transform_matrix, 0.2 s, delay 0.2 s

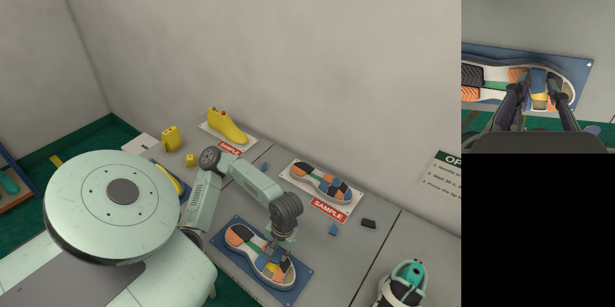R 457 -187 61, 0 0 -100, 13 -99 0, 34. Base. Camera 56 -383 916, 52 50 -69, 67 -74 -3
matrix: 0.992 0.129 -0.002 0.457 0.129 -0.992 0.000 -0.187 -0.002 0.000 -1.000 0.061; gripper: 0.034
base: 0.000 0.000 0.000

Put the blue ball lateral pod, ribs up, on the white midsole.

matrix: 0.992 0.129 -0.002 0.457 0.129 -0.992 0.000 -0.187 -0.002 0.000 -1.000 0.064; gripper: 0.009
